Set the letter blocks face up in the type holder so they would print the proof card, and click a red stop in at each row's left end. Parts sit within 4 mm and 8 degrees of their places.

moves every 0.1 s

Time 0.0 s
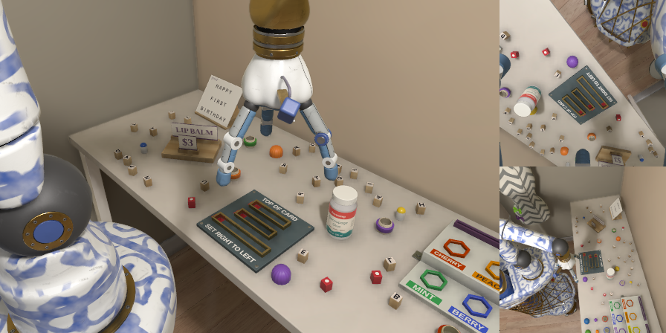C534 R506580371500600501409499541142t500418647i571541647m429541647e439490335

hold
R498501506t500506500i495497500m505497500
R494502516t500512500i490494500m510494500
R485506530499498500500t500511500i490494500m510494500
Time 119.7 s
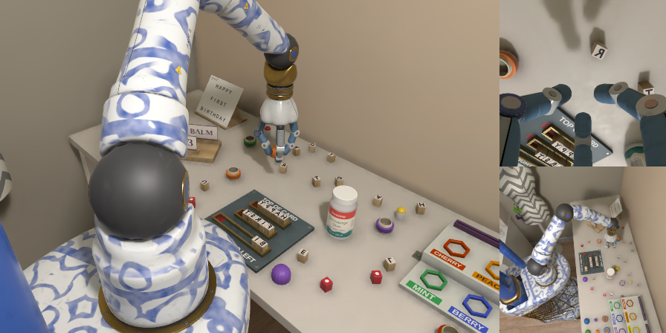C534 R516638466500600499589499455027t500478647i519511647m481511647e473530416

R508517522502495500500
R504511511
R502505504
hold
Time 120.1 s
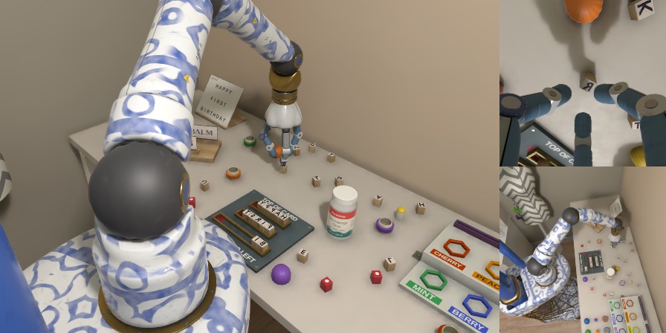C534 R518643473500600500591500459027t500478647i519511647m481511647e476537419

hold
hold
R500506502500499500500t500498500i502501500m498501500
R501512504
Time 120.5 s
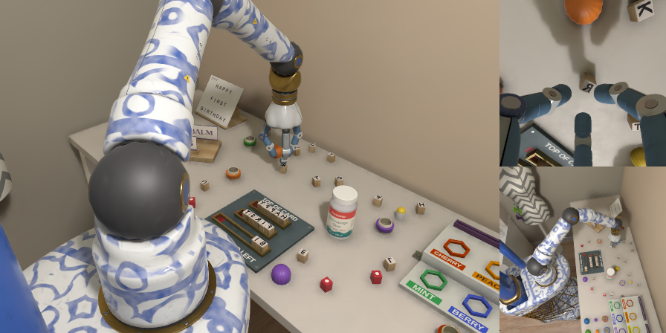C534 R518644473500600500591500460028t500478647i519511647m481511647e476538420

R502517503
R501518501
R501515500
R500509500
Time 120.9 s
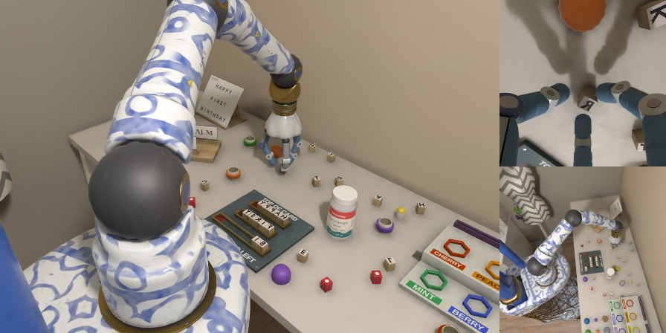C534 R519651474500600500592500460031t500477647i520512647m480512647e478543422

hold
hold
hold
hold
R501499500500499500500t500503500i497498500m503498500
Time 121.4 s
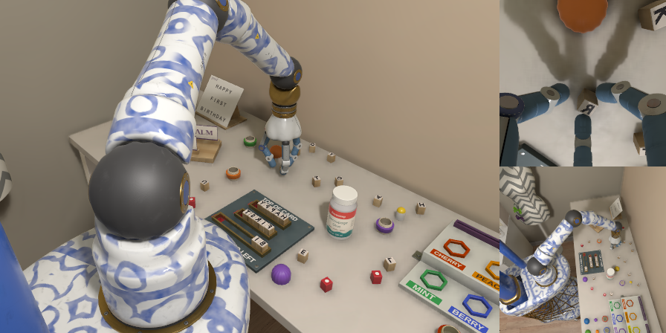C534 R518652474500600500592500460031t500477647i520512647m480512647e478543422

Rt500509500i492496500m508495500
Rt500512500i489494500m511493500
Rt500503499i496498498m504498498
Rt500504497i493496496m507496496
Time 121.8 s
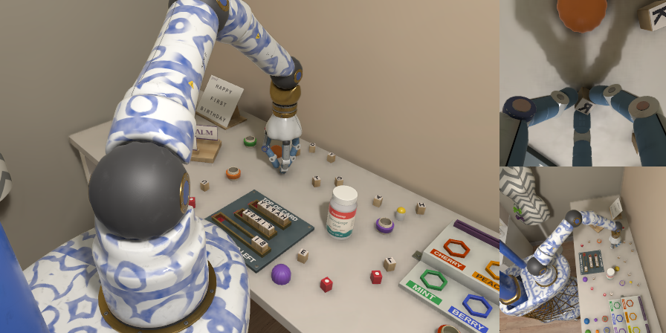C534 R519652474500600500592500461015t500486647i515507648m485507648e478543422

Rm507497495
Rt500505499i492496497m509496497
Ri492497497
hold
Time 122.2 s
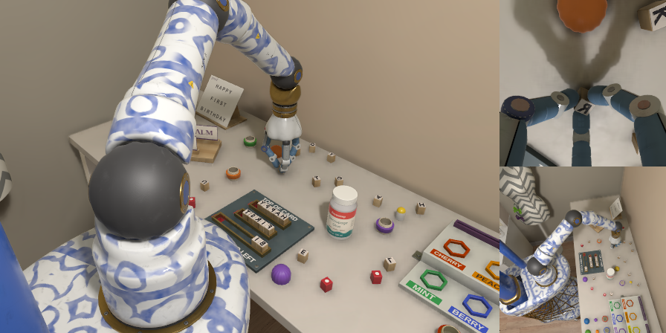C534 R519652474500600500592500461013t500487646i514506646m486506647e478543422

R500498500
R500491500t500503498m508497496
R499483497i491497497
R495477482500501500500
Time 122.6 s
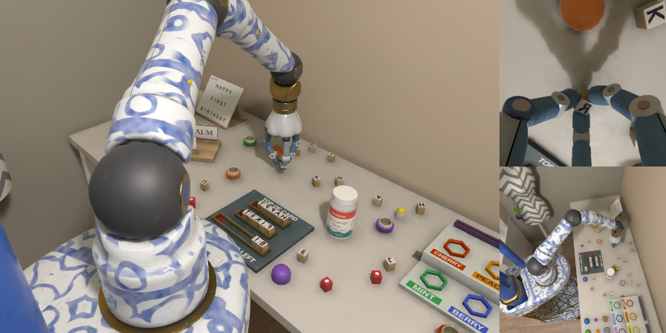C534 R519649474500600500592500461013t500487646i514506646m486506647e477540421

R490475466500504500500
R485479453500507500500e482460478
R483486446500510500500
R482491443499511500500
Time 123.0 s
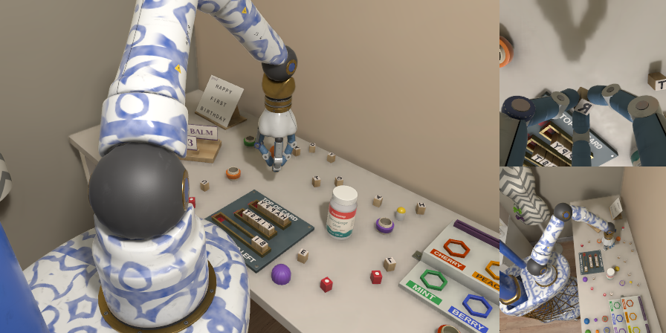C534 R513640455500600501588500452013t500487645i514506647m486506647e471523411

R482494443499512501500
R481497443499512501500
R482499442499511500500
R482502442499511500500
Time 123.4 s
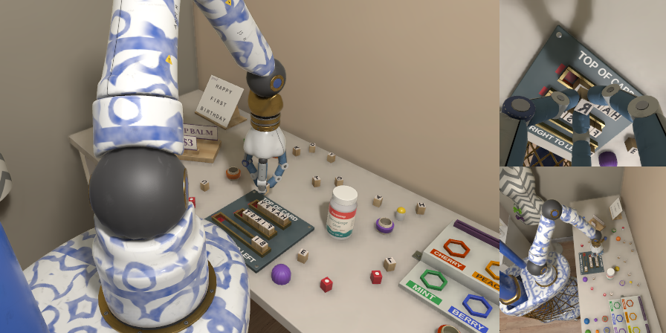C534 R505638431500600501578501438013t500487645i514506647m486506647e468511400

R482504444499511500500
R485506452499509500500i491498496m509498496
R488508462499506500500
R492508476
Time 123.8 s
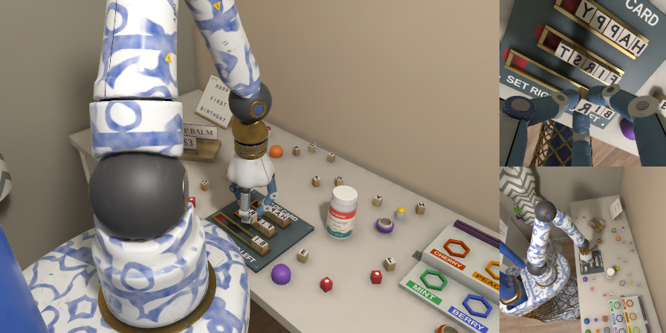C534 R498641410501600501570500428013t500487645i514506647m486506647e470505392

R496505487
R498503494499500501500
hold
hold
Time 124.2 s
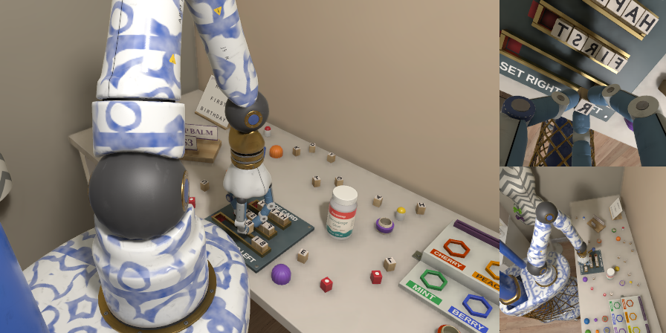C534 R497643407500600500569500428013t500487645i514506647m486506647e472505391

hold
R501501501498499497500
R501503502498499495500
R500506502
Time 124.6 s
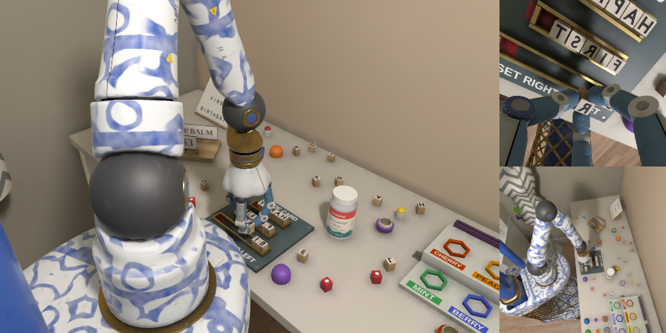C534 R497643407503600499570497429013t500487645i514506647m486506647e469506393

R501509500499500499500
R502510499
R501510498
R501508498
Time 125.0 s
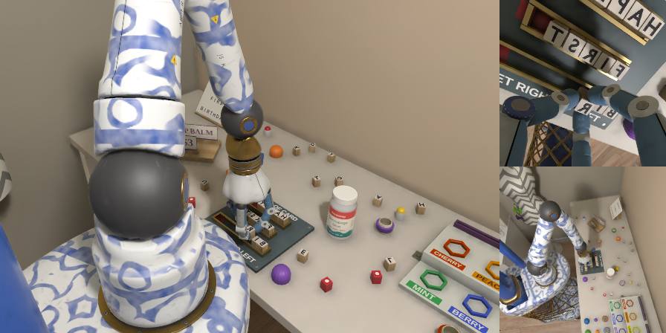C534 R498647407505600497570495429013t500487645i514506647m486506647e472508397

R500507499
R500505500
R501503500
hold
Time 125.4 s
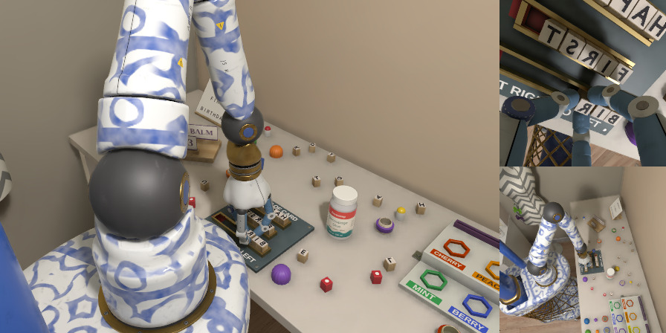C534 R498650406505600497570495429013t500487645i514506647m486506647e475510398

hold
Rt500502499m509499496
hold
Ri493498497m507499498
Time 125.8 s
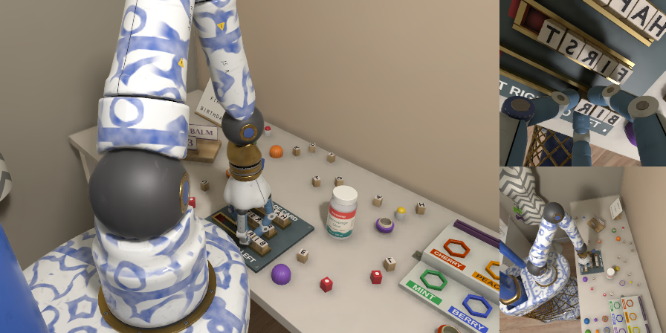C534 R498650406505600498570495429013t500487645i514506647m486506647e475510398

Rt500501500i498499499m502500499
Rt500499500i501500500m499500500
Ri501501500m499500500
Rt500498500i502501500m499501500
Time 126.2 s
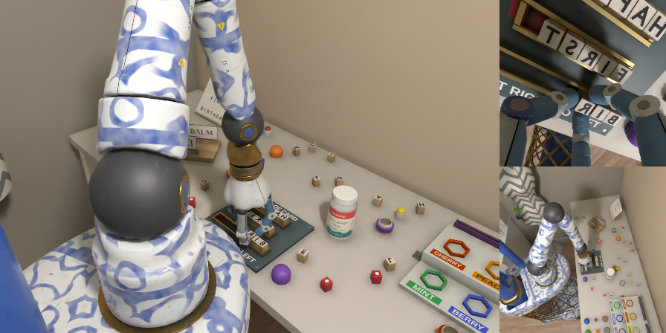C534 R498650406505600498570495429016t500486645i515507647m484507647e475510398

Rt500497500i502502500m498501500
Rt500495500i504503499m496503499
Rt500495501i503503500m497503500
Rt500496501i502502500
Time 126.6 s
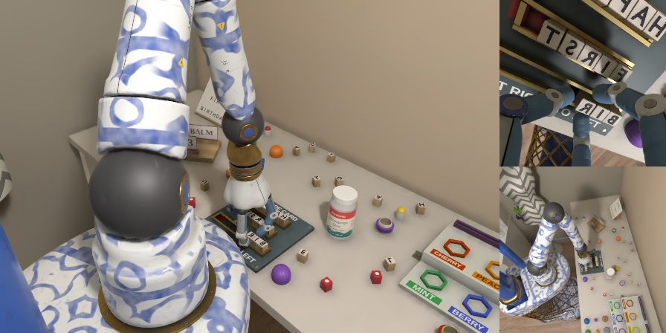C534 R498650406505600498570495429023t500482646i518509646m482509646e475510398

Rt500497501m500502500
R500499500
R500491500
R502483502500499500500
R510477512500495500500
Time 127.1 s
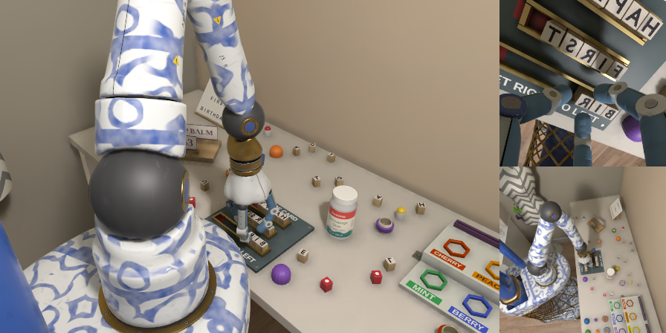C534 R498647407504600498570495429026t500479647i519510647m482511646e471508396

R520475526500491500500
R528481536500483501500
R533489542500476501500
R536495544500473501500
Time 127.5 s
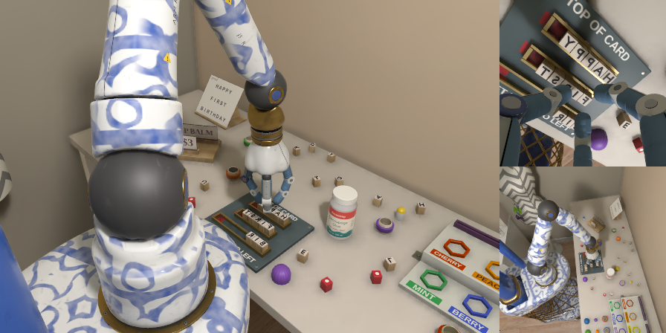C534 R509638421503600499585497448026t500479647i519510647m482511646e470508397

R535498545500472501500
R534500545500472501500
R534502544501473502500
R533505543501473502500
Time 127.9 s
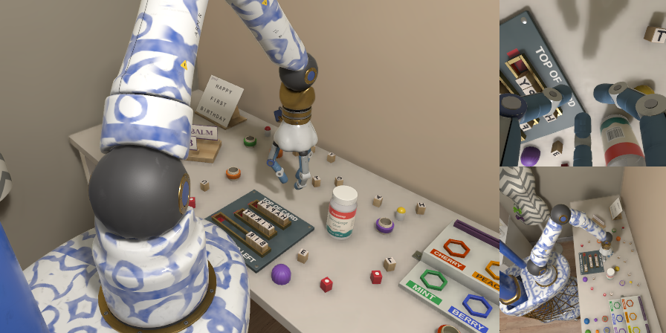C534 R524638441501600500599498487026t500479647i519510647m482511646e481517405

R532507542501474501500e525530519
R527509537501480501500
R521511529501487501500
R514509518501493500500
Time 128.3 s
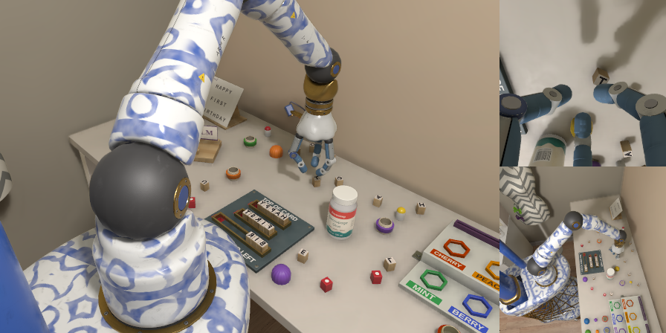C534 R536641456500600499598501518026t500479647i519510647m482511646e491530412

R507507510
hold
hold
R500500500
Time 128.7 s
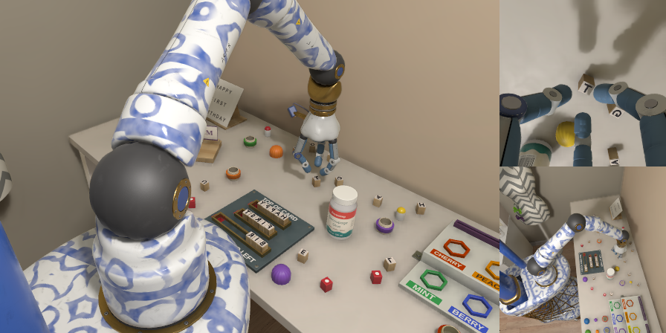C534 R538643459500600500598500520026t500479647i519510647m482511646e492532413

hold
R500501500t500498500i502502500m498501500
R499505501500499500500
R499511502500498500500t500498500i501501500
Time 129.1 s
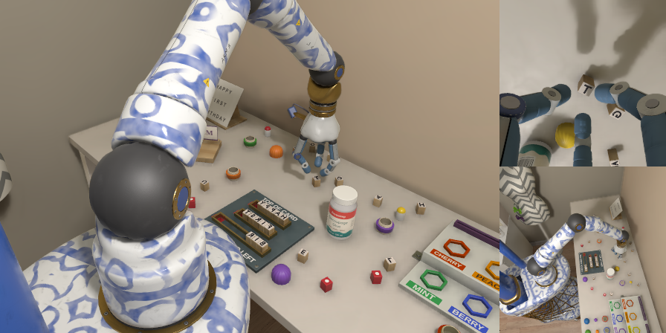C534 R538643459500600500598500520028t500478647i519511647m481511646e492533413

R500516501
R500517500
R500513500
R500508500
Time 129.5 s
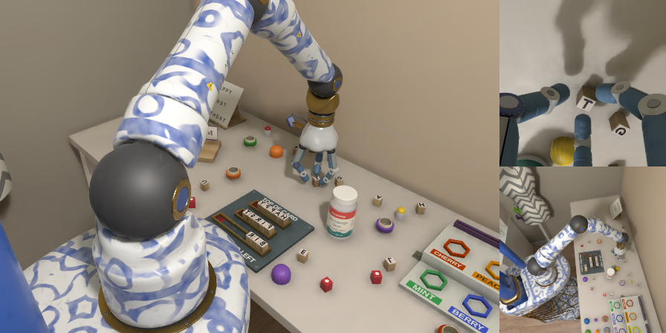C534 R538650459500600500598500521031t500477647i520512647m480512646e494537415

R500503500
hold
hold
R500501499500498500500t500506500i495497500m505497500
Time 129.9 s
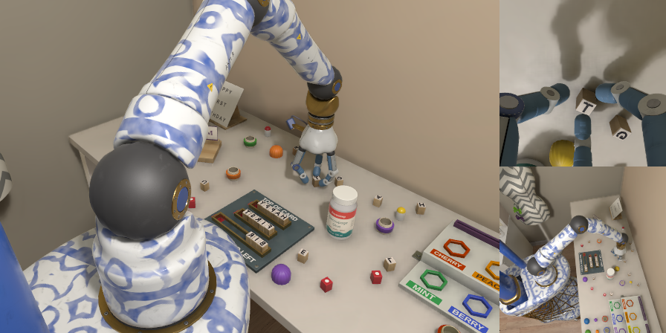C534 R538651460500600500598500521031t500477647i520512647m480512646e494538415

R500502499500497500500t500511500i490494500m509495500
Rt500512500i489494500m510494500
Rt500503499i496498498m504498499
Rt500502498i494497496m506497496
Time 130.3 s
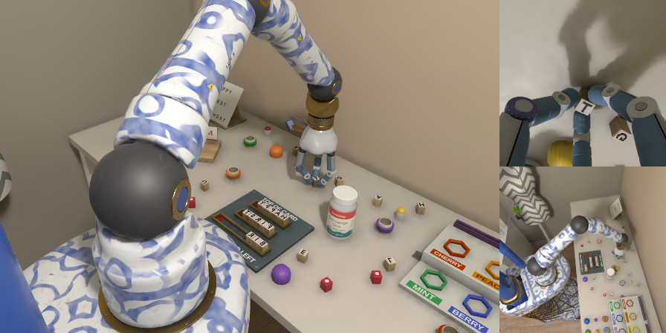C534 R538652459500600500597500524014t500487647i514507648m485507648e494538415

hold
Rt500502498
hold
Rt500501499
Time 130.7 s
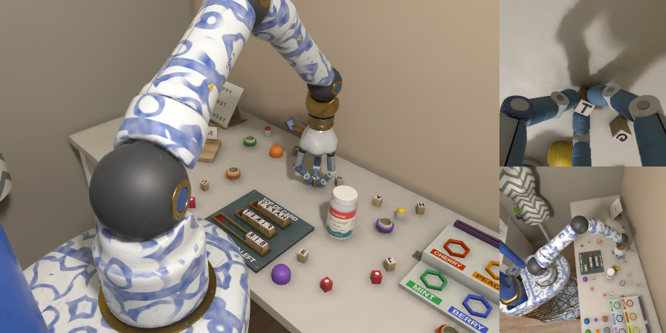C534 R538652459500600500597500524013t500487645i514506646m486507646e494538415

R500498500
R500491500
R498484498500501500500i494499497
R489477487500505500500
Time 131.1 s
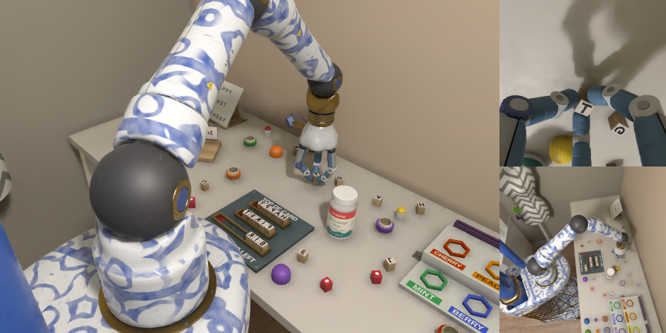C534 R538648459500600500597500523013t500487645i514506646m486506646e493535414

R478475474500511500500
R469479465500519500500
R465486461499525501500
R464491459499528501500
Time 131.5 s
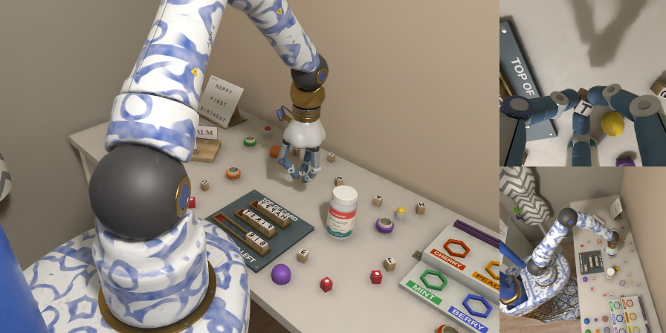C534 R526640445500600501600500498013t500487645i514506646m486506646e484520407

R463494457499529500500
R462497457499530500500
R463499458499529500500
R464502458499529500500
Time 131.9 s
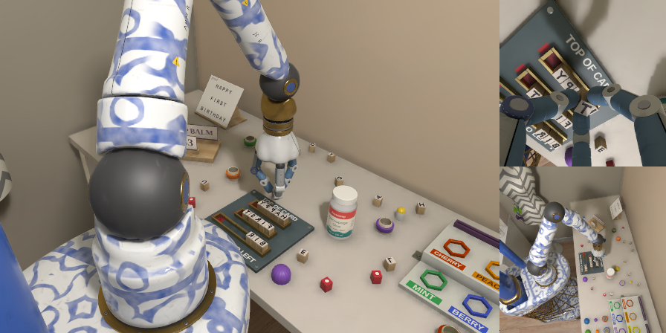C534 R510639427500600501590500456013t500487645i514506646m486506646e473510398

R464504459500527500500m506499498
R469506465500521500500
R476507472499514501500
R485507482499507501500
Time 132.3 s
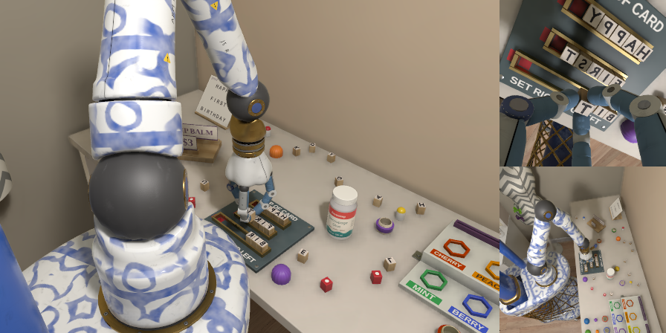C534 R497641412500600501571500430013t500487645i514506646m485507646e468505392

R492506490499503500500
R496503496
hold
R500500500
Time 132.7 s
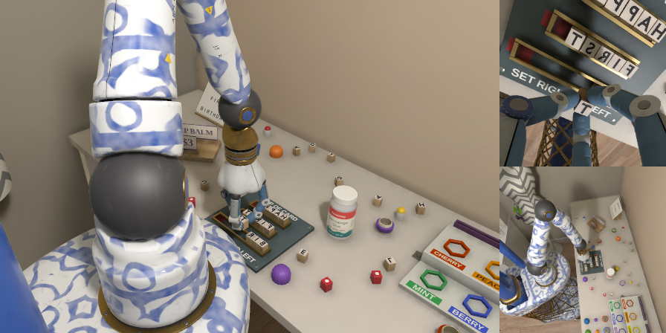C534 R494643409500600500569500428013t500487645i514506646m485507646e468505392

hold
R501501500
R501506501500501501500
R502511502
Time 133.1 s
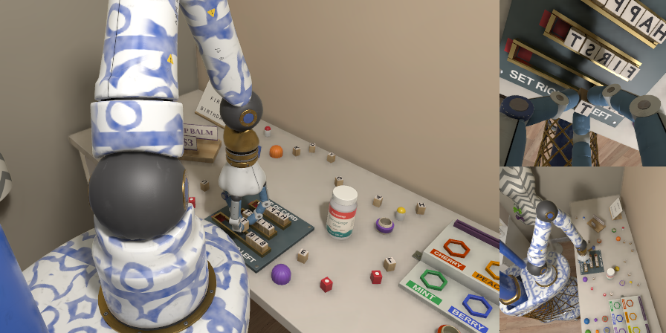C534 R495645410500600500568500427013t500487645i514506646m485507646e470506394

R502512501500501500500
R501510499
R501508498
R501506499
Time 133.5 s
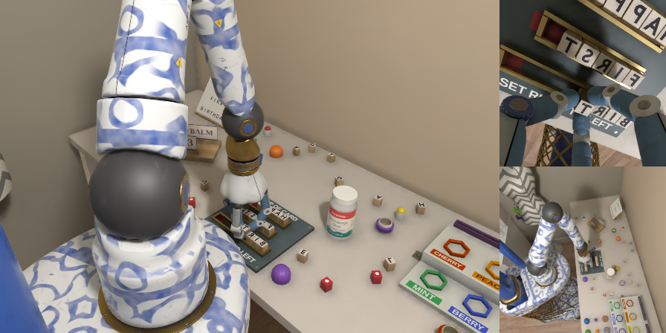C534 R495648409500600500568500427013t500487645i514506646m485507646e474509397

R501504499
R501503499m507499497
R500501500501500500500
R500500500
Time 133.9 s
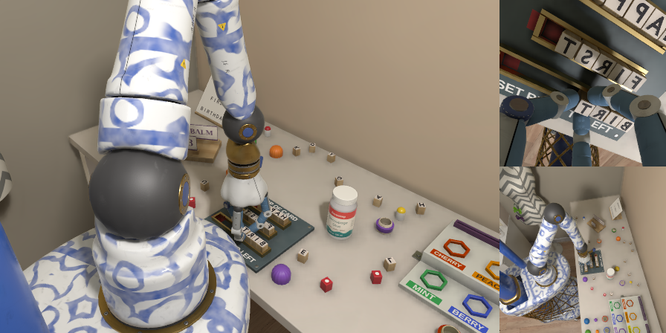C534 R495650409500600500568500427013t500487645i514506646m486507646e476510397

hold
Ri493499497
Ri495499498m505499498
Rt500501500i498500499m502500499
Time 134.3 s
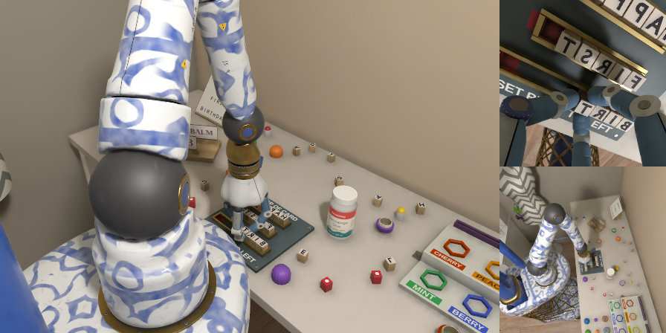C534 R495650409500600500568500427013t500487645i514506646m486507646e477509397

Rt500499500i501500500m499500500
Rt500498500i501501500m499501500
Rt500497500i502501500m499501500
Rt500497500m498501500
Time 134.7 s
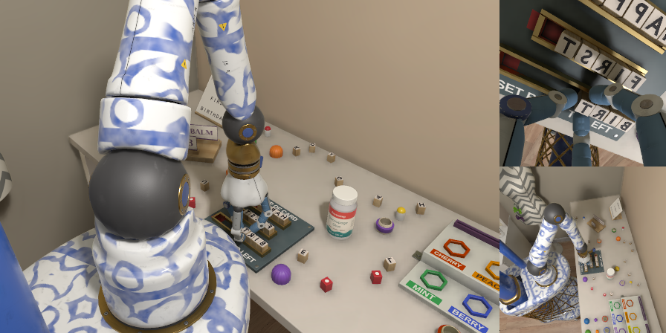C534 R495650409500600500568500427018t500485645i516507646m484508646e477509397

Ri502501500m498501500
Rt500497500i502502500m499501500
R500498500t500497501m499502500
R500491500t500497502i501502501
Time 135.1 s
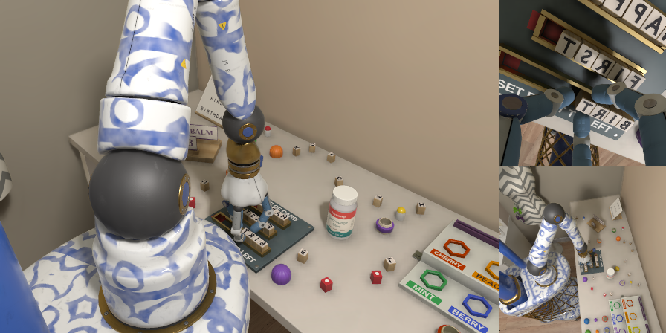C534 R496649409500600500568500427023t500481645i518509646m482509646e477509397

R502482502t500497502i501502501m499502501
R513478514500499500500t500498501
R526479528499497500500
R535484538499494500500
